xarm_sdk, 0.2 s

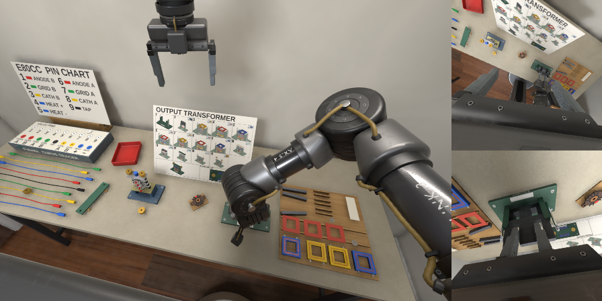R 433 3 112, 43 0 -90, 0 100 1, 32. L 539 195 499, 0 0 -100, 24 -97 0, 110. Base. Camera 128 16 737, 65 13 -74, 20 -98 0
right.set_servo_cartesian([432.8, 3.2, 112.4, 179.7, 25.6, 179.7])
right.set_gripper_position(244)
left.set_servo_cartesian([539.2, 194.9, 498.9, 179.9, 0.0, 13.8])
left.set_gripper_position(850)
base.move(0.0, 0.0, 0.0)

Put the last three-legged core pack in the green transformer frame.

right.set_servo_cartesian([432.0, 3.1, 102.2, 179.7, 25.7, 179.7])
right.set_gripper_position(153)
left.set_servo_cartesian([538.6, 194.9, 499.4, 179.9, 0.0, 13.8])
base.move(-0.1, 0.0, 0.0)
